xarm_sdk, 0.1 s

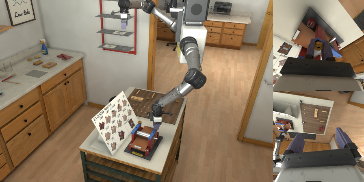R 544 -86 699, 0 0 -100, 0 -100 0, 94. L 265 545 155, 2 0 -100, -14 99 0, 23. Base. Camera 345 1841 1195, 4 -86 -50, -100 -5 1
right.set_servo_cartesian([544.3, -86.4, 699.5, -180.0, 0.0, 0.0])
right.set_gripper_position(850)
left.set_servo_cartesian([265.2, 545.4, 154.7, -180.0, 1.1, -172.1])
left.set_gripper_position(210)
base.move(0.0, 0.0, 0.0)

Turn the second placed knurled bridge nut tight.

right.set_servo_cartesian([544.2, -86.6, 699.2, -180.0, 0.0, 0.0])
left.set_servo_cartesian([264.3, 545.2, 154.8, -180.4, 0.9, -188.2])
left.set_gripper_position(346)
base.move(0.1, 0.1, 0.0)
